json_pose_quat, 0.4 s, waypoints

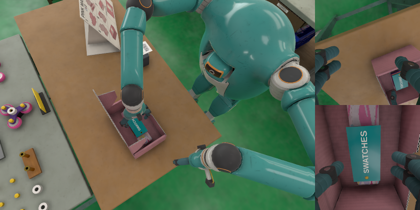R 546 6 896, 0 0 -100, -100 -3 0, 69, tips 0 -44 145, 12 42 146, -12 42 146. L 465 263 964, 11 -20 -97, 92 -35 18, 81, tips 0 50 146, 12 -48 146, -12 -48 147. Base. Camera 650 272 1678, -26 -32 -91, -85 53 5
{"right": {"position": [0.546, 0.006, 0.896], "rotation": [0.002, 0.718, -0.696, 0.000], "gripper": 0.069, "thumb": [0.000, -0.044, 0.145], "index": [0.012, 0.042, 0.146], "middle": [-0.012, 0.042, 0.146]}, "left": {"position": [0.465, 0.263, 0.964], "rotation": [0.117, 0.822, 0.557, -0.011], "gripper": 0.081, "thumb": [0.000, 0.050, 0.146], "index": [0.012, -0.048, 0.146], "middle": [-0.012, -0.048, 0.147]}, "base": [0.000, 0.000, 0.000]}

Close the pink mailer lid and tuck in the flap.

{"right": {"position": [0.515, 0.005, 0.942], "rotation": [-0.022, 0.718, -0.695, 0.025], "gripper": 0.058, "thumb": [0.000, -0.036, 0.145], "index": [0.012, 0.034, 0.146], "middle": [-0.012, 0.034, 0.146]}, "left": {"position": [0.502, 0.265, 0.969], "rotation": [0.177, 0.883, 0.433, -0.032], "gripper": 0.082, "thumb": [0.000, 0.050, 0.145], "index": [0.012, -0.049, 0.146]}}
